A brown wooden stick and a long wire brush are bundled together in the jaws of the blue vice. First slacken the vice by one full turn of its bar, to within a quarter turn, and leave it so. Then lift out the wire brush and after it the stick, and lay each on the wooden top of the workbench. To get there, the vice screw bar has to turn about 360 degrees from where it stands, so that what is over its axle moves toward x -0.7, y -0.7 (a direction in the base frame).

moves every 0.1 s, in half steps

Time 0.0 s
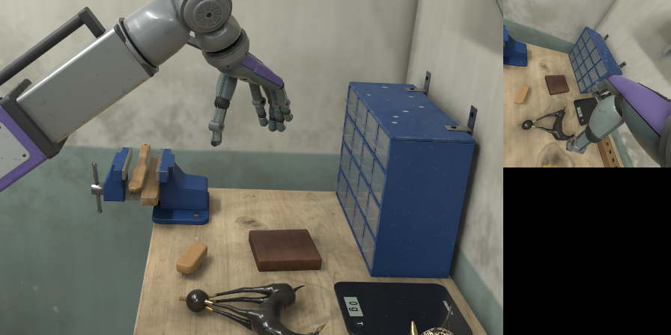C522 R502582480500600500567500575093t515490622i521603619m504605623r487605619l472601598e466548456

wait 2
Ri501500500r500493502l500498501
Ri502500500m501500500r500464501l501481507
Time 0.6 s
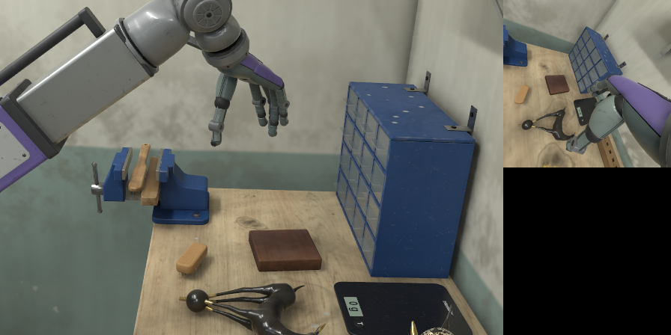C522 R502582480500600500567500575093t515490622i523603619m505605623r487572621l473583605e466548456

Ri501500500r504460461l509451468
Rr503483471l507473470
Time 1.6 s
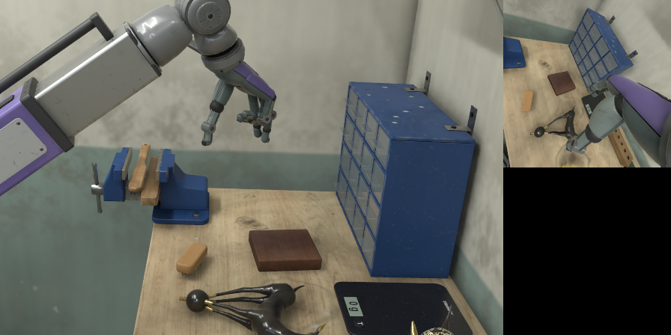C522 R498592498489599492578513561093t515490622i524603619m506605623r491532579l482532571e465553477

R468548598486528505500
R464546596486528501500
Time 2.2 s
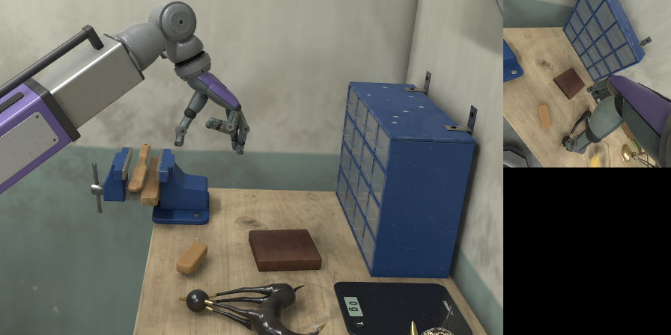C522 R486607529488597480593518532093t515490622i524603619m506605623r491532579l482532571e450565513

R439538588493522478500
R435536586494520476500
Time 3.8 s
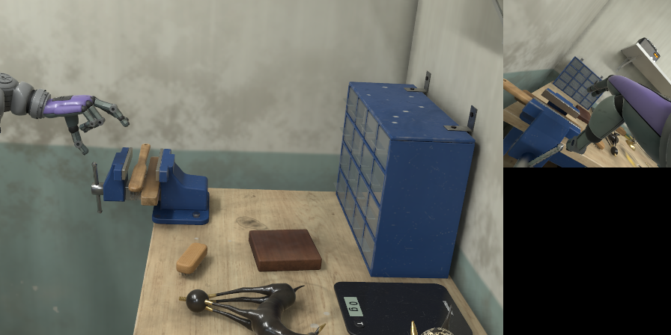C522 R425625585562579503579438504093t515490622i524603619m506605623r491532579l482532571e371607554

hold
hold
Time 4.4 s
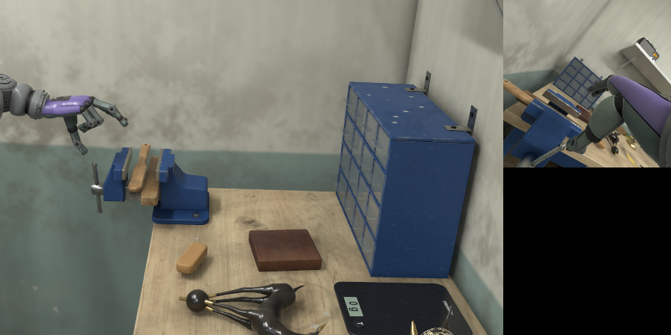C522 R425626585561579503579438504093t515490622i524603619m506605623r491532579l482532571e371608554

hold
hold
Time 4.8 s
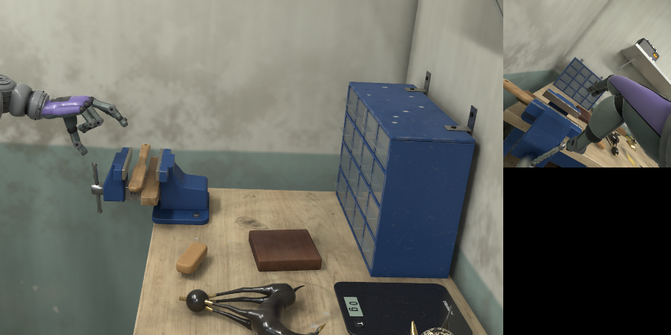C522 R424626585562578504578438505093t515490622i524603619m506605623r491532579l482532571e371608553

R466536530501500486500t500505500i500496501m500495500
R449554547501502478500t500505500m500495500
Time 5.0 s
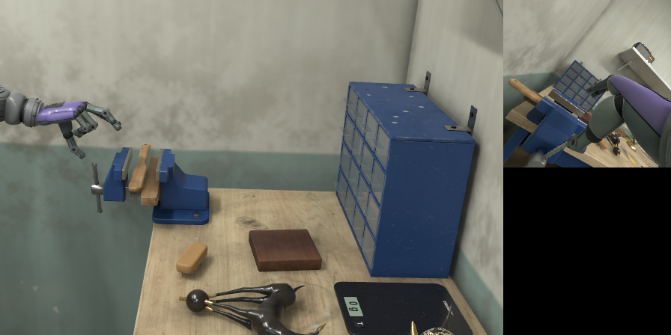C522 R420631589567574504574433504091t515494622i524600620m506601623r491532579l482532571e367613556

R439566554502500472500t500504500m500495500
R439572554502500472500m500497500
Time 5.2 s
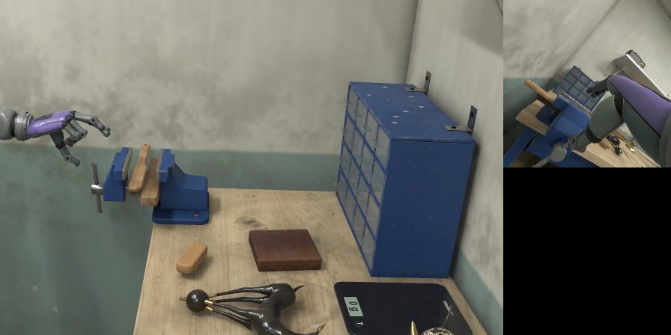C522 R414638595575566504566425504087t515496622i524599620m506599623r491532579l482532571e361623562

R449574545502500474500t500501500i500497501m500499500
R481574515501500484500t500501500i500498501m500499500
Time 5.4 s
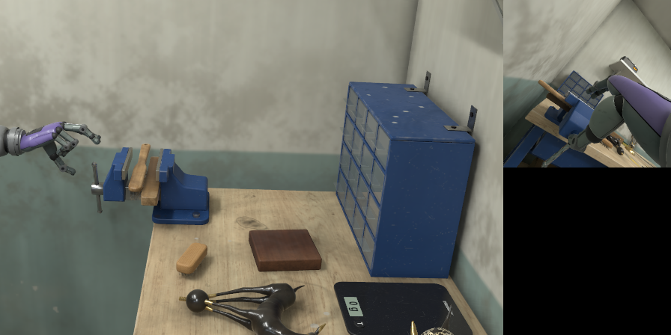C522 R409646600581559504558419503086t515497622i524598621m506598623r491532579l482532571e355634567

R511568483499498492500
R524554462
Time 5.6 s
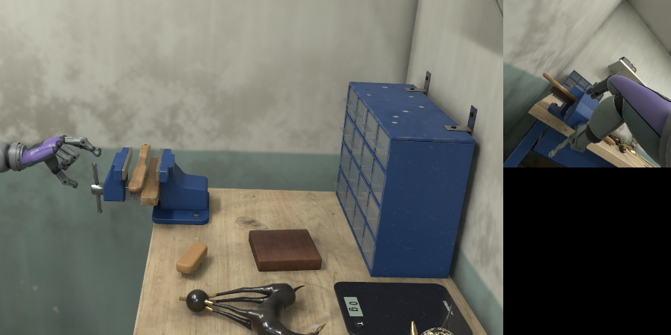C522 R411653597582557505557418504085t515497622i524597621m506597623r491532579l482532571e356642566

R521538457500500502500
R513524455
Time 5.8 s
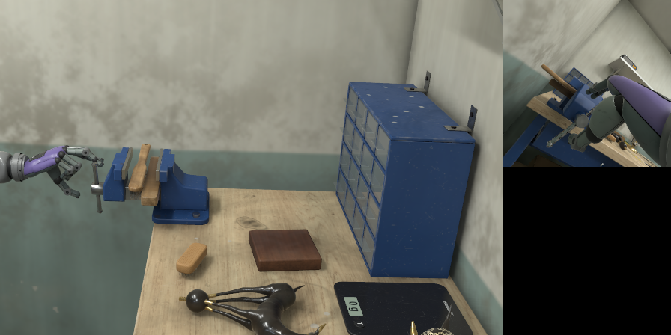C522 R413656593582557505557418503085t515497622i524597621m506597623r491532579l482532571e357646562

R507514453
R503514448
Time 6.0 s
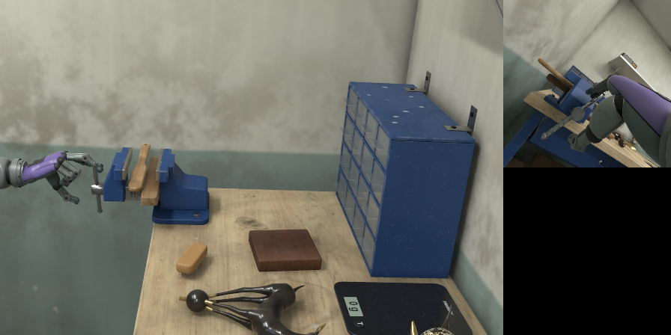C522 R413658588582557505557418504085t515497622i524597621m508598623r491532579l482532571e358647557

R502522442m499500500
R502538442
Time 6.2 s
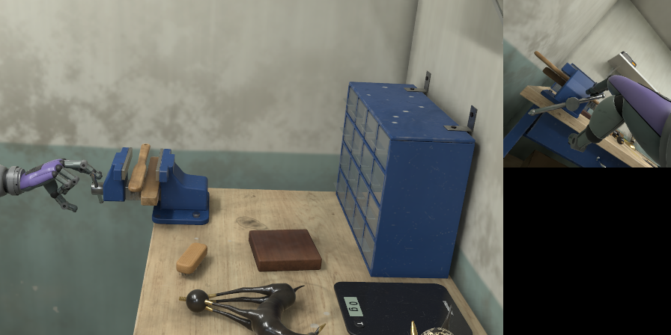C522 R414661582582557505557418504086t515497622i524597621m509600622r491532579l482532571e358649552

R503554450m497497500
R500570468m496495501
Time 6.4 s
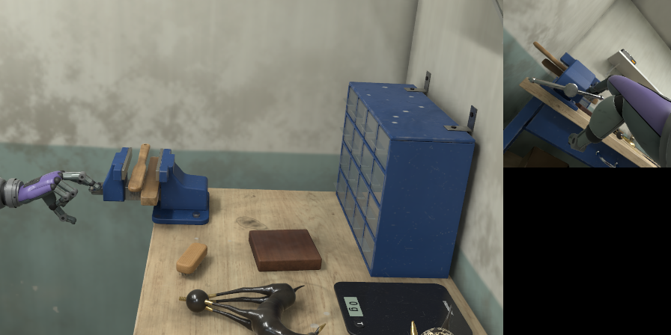C522 R414667578582557505557418504089t515498622i525600620m508602622r491532579l482532571e358653547

R499576488m496493501
R499576514i498495502m498493501
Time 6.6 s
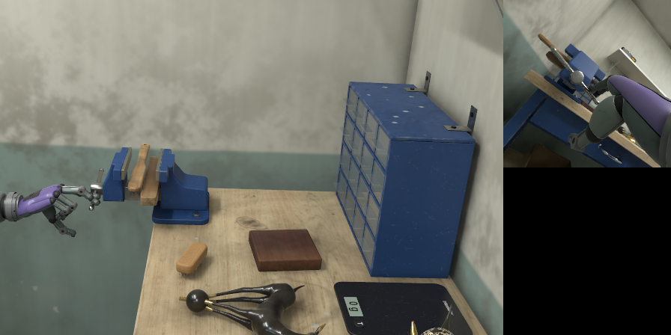C522 R414674577582557505557418504088t515498622i524604619m505598623r491532579l482532571e358659546

R498572536i498492503
R496556558i500488504m501499500
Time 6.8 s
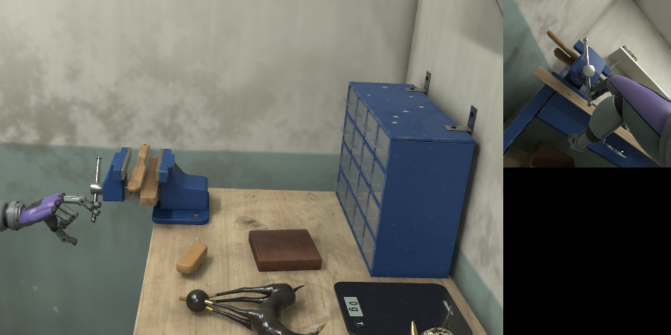C522 R413681582582556505556417503087t515498622i521605618m505595623r491532579l482532571e358665550

R497540572i501486504m501502500
R495516580i502486504m501502500
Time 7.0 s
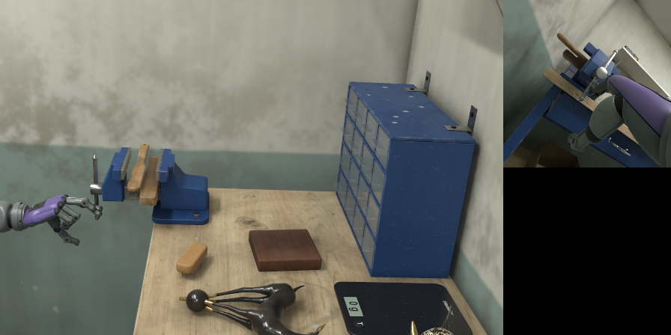C522 R413684589582557505557418502084t515498622i520597621m505596623r491532579l482532571e357669557

R495492580i504488503m501502500
R497464572i505495501
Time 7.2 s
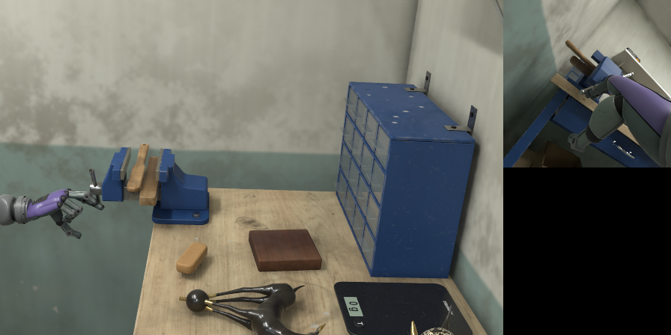C522 R412683597582557504557418503079t515498622i521588623m505596623r491532579l482532571e357669565

R498444558i504501500
R498428538i504504499
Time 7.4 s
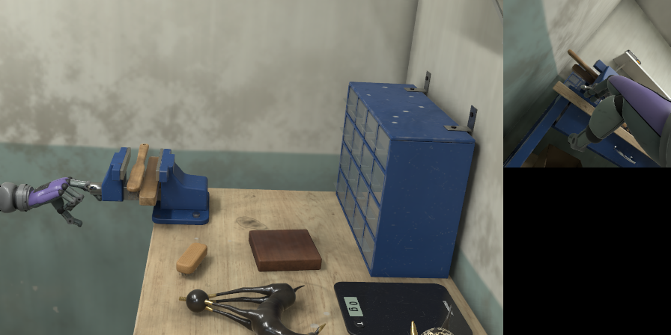C522 R411677602582557504557418502076t515498622i524589623m504588624r491532579l482532571e356665571

R501420518i501506499m502510499
R503418492i500506499m503515499
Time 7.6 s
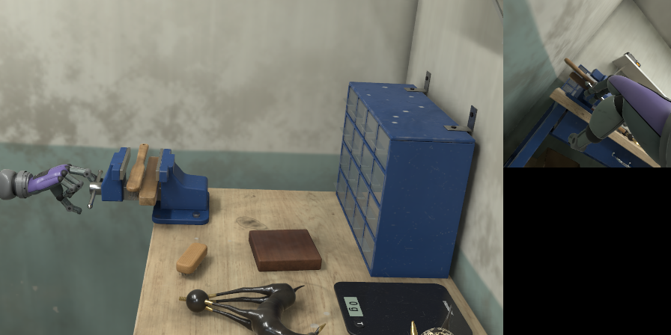C522 R411669603582558504558418503075t515498622i525593622m505583623r491532579l482532571e356659572

R506422472i499505499m503520498
R509436453i499503499m503524498
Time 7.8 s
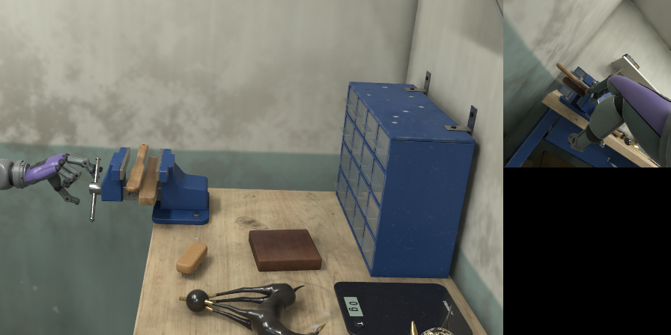C522 R410662600582557505557418503076t515498622i524596621m507582623r491532579l482532571e356652569

R510454441m502527497
R510472441m501530497
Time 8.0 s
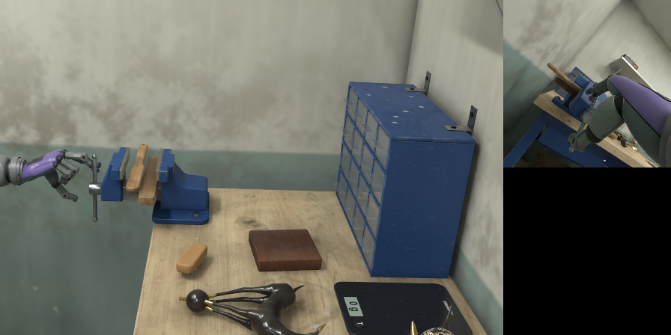C522 R411659596582557505557418504079t515498622i524597621m510588623r491532579l482532571e356648564

R507482449m498527496
R490480471
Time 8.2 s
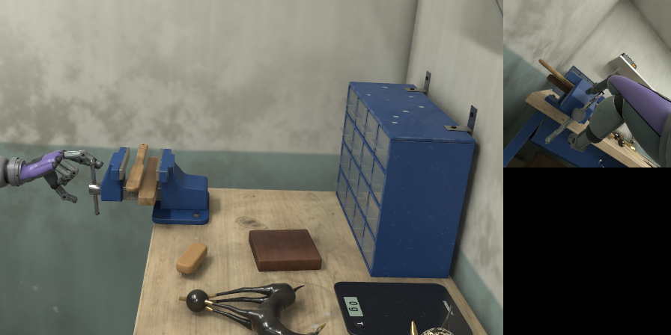C522 R412657589582558505557418504091t515498622i524597621m509612620r491532579l482532571e357647558

R475468492m497504499
R482444501501500508500m497494502
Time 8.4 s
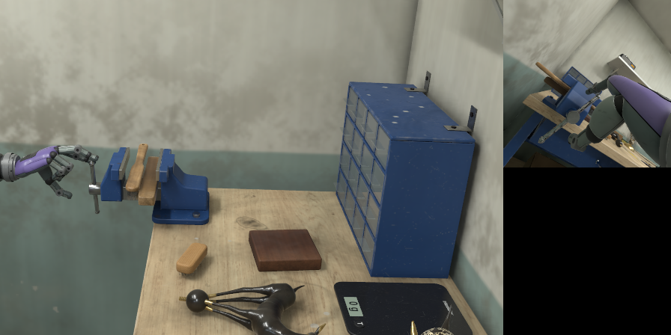C522 R409653589581558505558419504092t515498622i524597621m508614619r491532579l482532571e355644557

R502422502499500518500m498486503
R534410496498500528500m499486503
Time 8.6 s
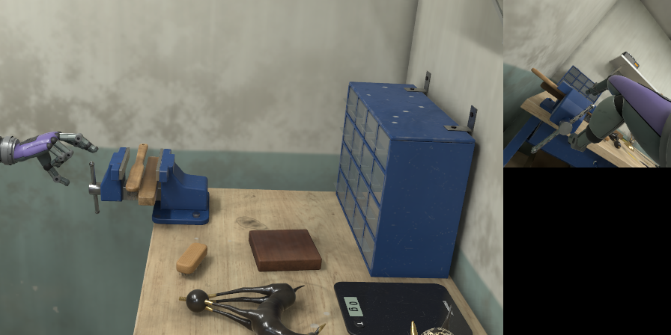C522 R409644590576565504565424504088t515498622i524597621m506605622r491532579l482532571e355635557

R560410492498500536500m500490502
R574410491498500538500
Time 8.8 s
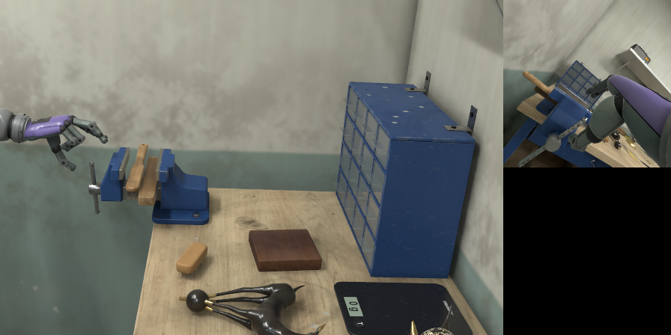C522 R416636589566575504575434505085t515498622i524597621m506599623r491532579l482532571e361621557

R572414491498500534500m500498500
R560430492500500528500
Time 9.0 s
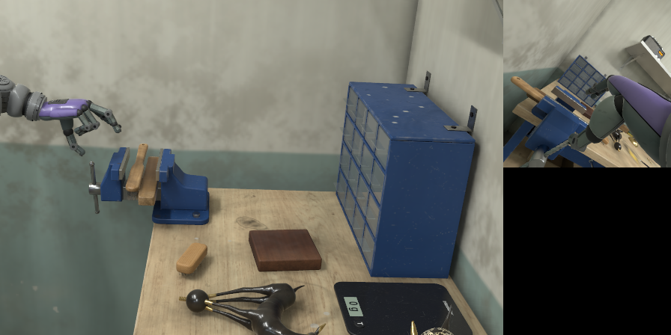C522 R423627588556583503583444505085t515498622i524597621m506598623r491532579l482532571e369609557

R544448493499500520500
R522472495501500510500
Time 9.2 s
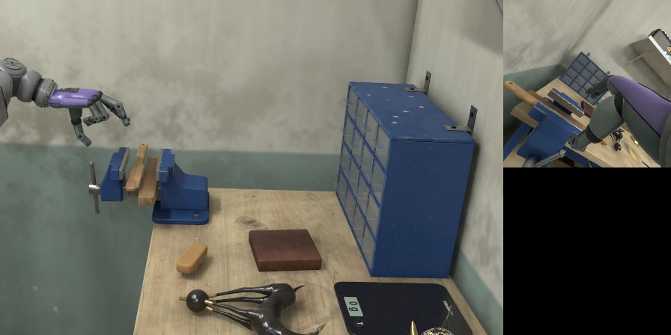C522 R427623588550586503586450505085t515498622i524597621m506598623r491532579l482532571e374601557

R508488497
hold
hold
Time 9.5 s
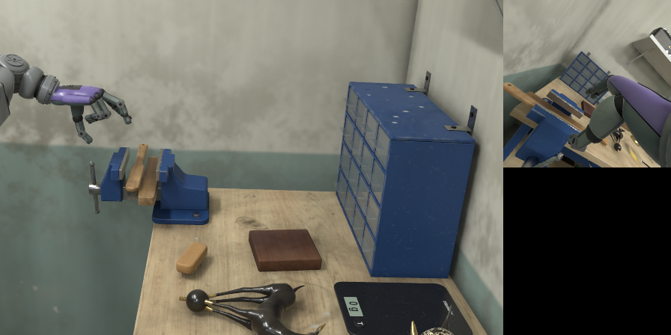C522 R427622588550587503586450505084t515498622i524597621m506598623r491532579l482532571e375599557

R502500498500500500500
hold
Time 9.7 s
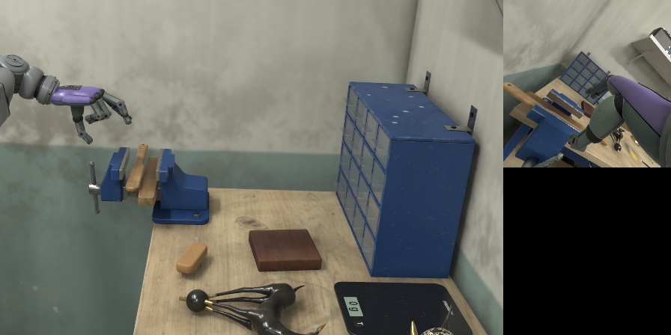C522 R427622588550587503586450505084t515498622i524597621m506598623r491532579l482532571e376599557

hold
hold
R509502517503500508500t500503500i500497501m500496500
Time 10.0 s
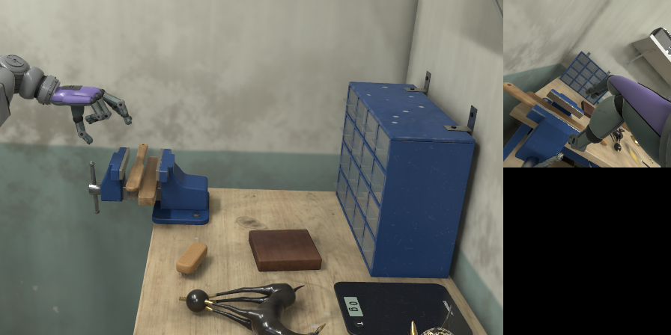C522 R427623588550587503586450505084t515498622i524597621m506598623r491532579l482532571e376599557

R521508539503500518500t500507500i500493501m500492500
R534512560506498526500t500510500i500490502m500490500
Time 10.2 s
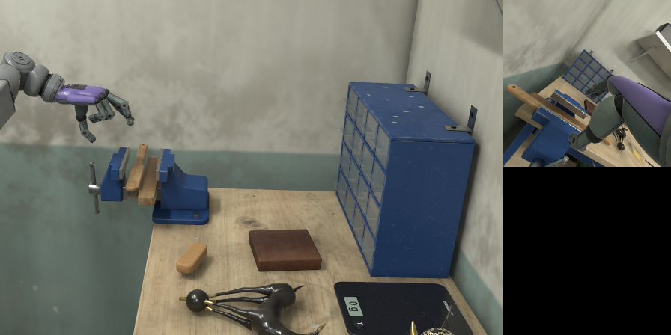C522 R429624592545589504589455504079t515500622i524594622m506594623r491532579l482532571e379597561

R539514572508496532500t500511500i500490501m500489500
R541516580508498534500t500510500i500490501m500489500
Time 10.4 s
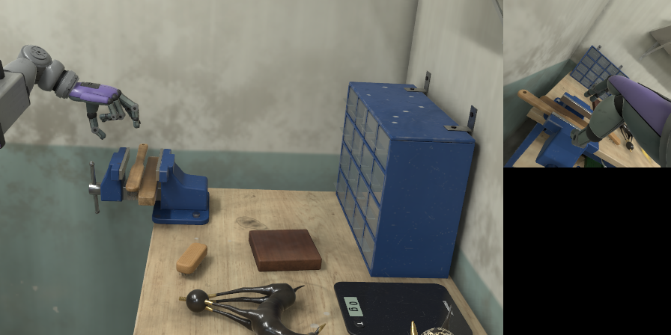C522 R432626600534594507594465505066t515507622i524587623m506588623r491532579l482532571e385595567

R541518580508498534500t500508500i500490500m500488500
R539528570508496532500t500506500i500490500m500490500
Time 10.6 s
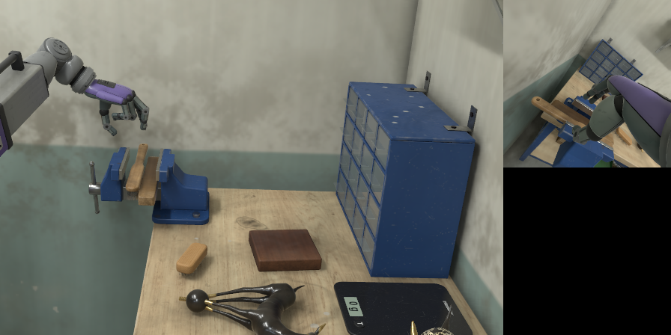C522 R436628608523597509597477504053t515512622i524581623m506581623r491532579l482532571e393592575

R534540556508496530500t500505500m500495500
R524552531506498524500t500506500i500498500m500497500
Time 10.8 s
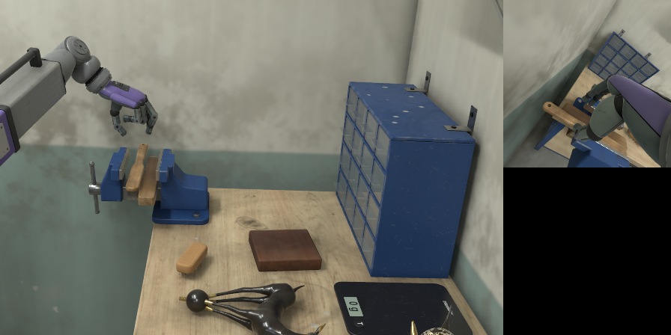C522 R439632615512599511599487505045t515516622i524576623m506575623r491532579l482532571e400593580

R515558509505498518500t500501500i500498500m500499500
R508552495505498510500t500506498i499493499m500493498r500499497l501500499
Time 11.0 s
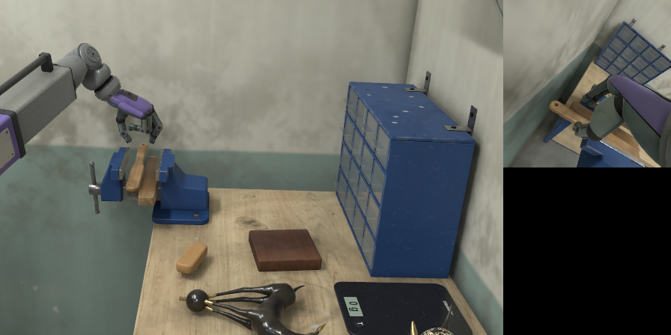C522 R441639617505599513600494505041t515518622i524575623m506575623r491532579l482532571e404596581

R502544494502500506500t500497500i500499500m500499500r500500499l501500500
R500534496t500501500
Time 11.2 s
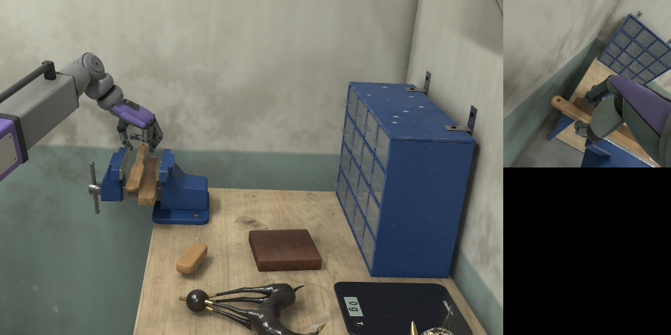C522 R441644616503599514600496506036t515520621i523571623m506571622r491531578l482532570e405600580

R502526496t500501501m500503501l500500501
R502514496i500501500
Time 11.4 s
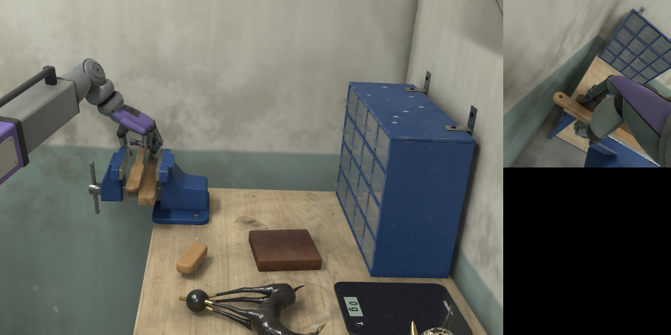C522 R441647616502599514600497505039t515519622i524574623m506573623r491532578l482532570e405603580

hold
hold
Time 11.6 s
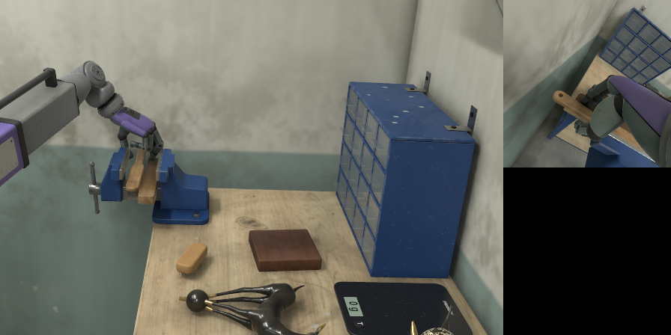C522 R441648616503599514600497505038t515521622i524574623m506574623r491532578l482532570e405604580

R500498498
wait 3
R500498498
Rm501501501
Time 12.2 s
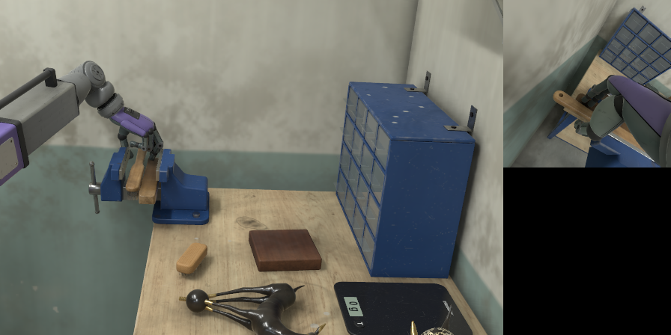C522 R441648616503599514600497505037t516521622i524574623m506574623r491532578l482532570e405604580

hold
hold
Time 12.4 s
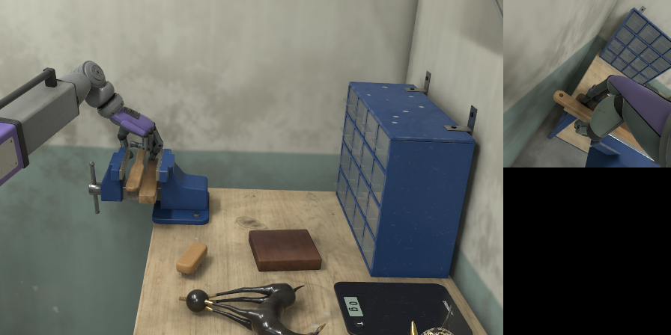C522 R441648616503599514600497505038t516521622i524574623m506574623r491532578l482532570e405604580

hold
Rt499503500i500497500m500496500
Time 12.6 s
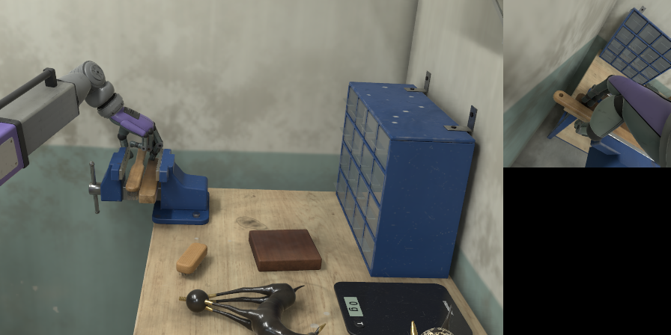C522 R441648616503599514600497505038t516521622i524574623m507575624r491532578l482532570e405604580

Rt499506500i500494500m499493499
Rt500509500i500491500m499489499
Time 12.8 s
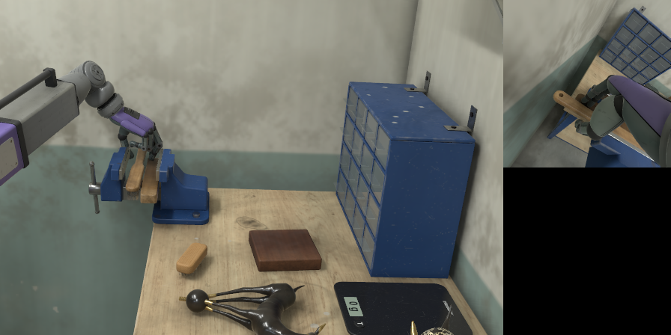C522 R441648616503599514600497505035t515522622i524572623m507573624r491532578l482532570e405604580

Rt500511500i500490500m500489500
Rt500503500i500497500m500497500
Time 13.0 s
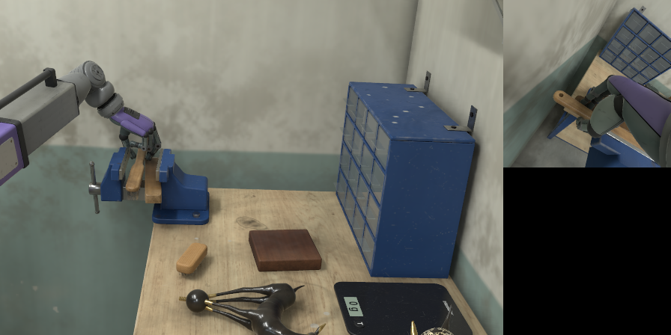C522 R441648616503599514600497505020t515529622i524565623m506565623r491532578l482532570e405604580

Rt501510497i499494499m500495498r500499498l501500499
Rt503522490i498488497m499490495r500499496l501499497
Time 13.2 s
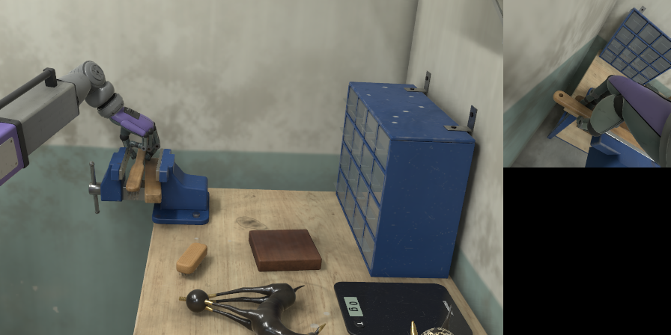C522 R441648616503599514600497505018t515531622i524564623m506564623r491531578l482532570e405604580

Rt504532483i497482494m499483492l502499496
R500496496502500500500t504531484r500499496l502499496
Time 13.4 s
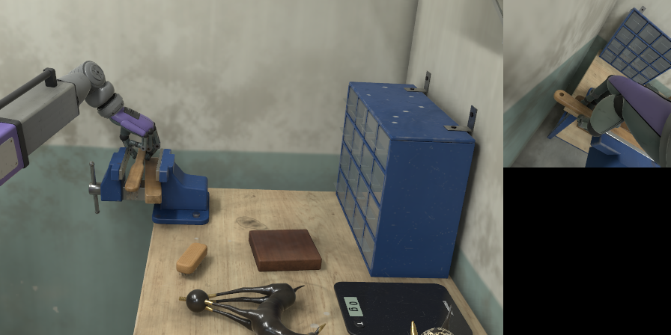C522 R441648616503599514600497505016t515533621i524563623m506563622r491531576l482531568e405604580

R500488494510500499500i498481494m499483492r500499496l502500496
R499478492520500501500t504529485r500499496l502500496
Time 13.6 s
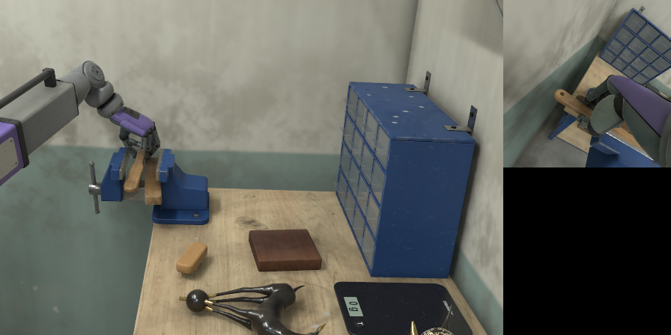C522 R441647616503599516600496505015t516533621i523564623m506563622r492530574l483531565e405603579

R501468488530500502500r500499496l501499496
R503460484536500502500t503530485r500499496l501499496
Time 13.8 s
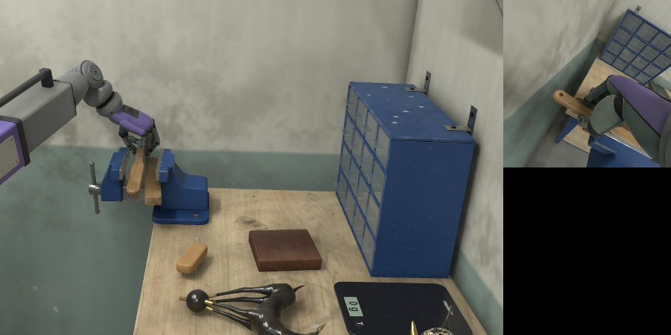C522 R441644616502596526600496505015t516533621i525563623m506563622r492530572l484531562e405602574

R501458482538500502500
R501458482538500502500r500499496l500500498
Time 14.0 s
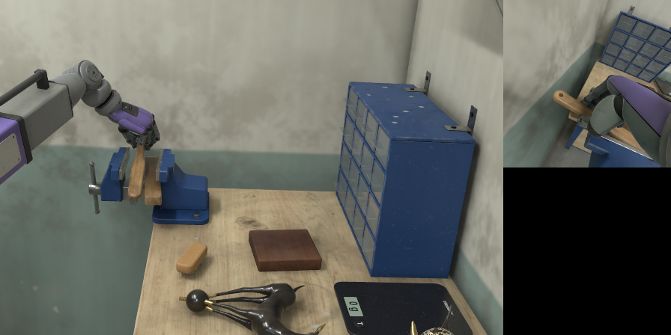C522 R441640615502592540600496504015t515533621i525562623m506563622r492529570l484530560e405601567

R501458480538500504500
R503458478538500504500t505531485i496483495r500499496l500501499
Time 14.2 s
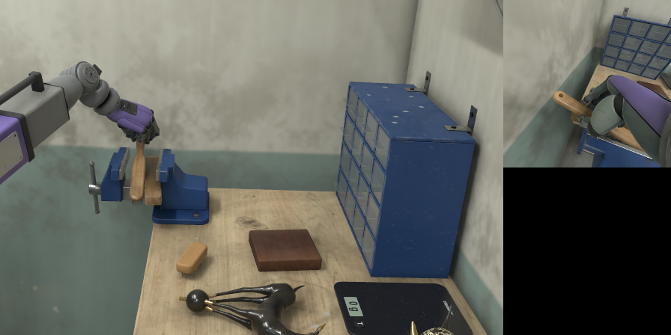C522 R441635613500585552600497504015t515533621i525562623m506563622r492528568l483530559e405600560

R503458478538500502500
R503456478538500502500
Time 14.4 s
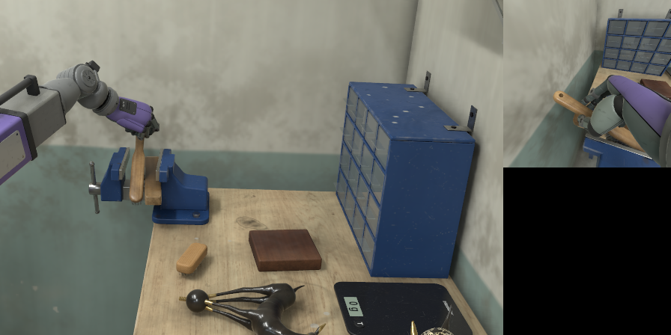C522 R441631612500577563600497504015t515533621i524563623m506563622r492528567l483530558e405600553

R502454476538500502500r500500497l500501499
R500450474538500502500
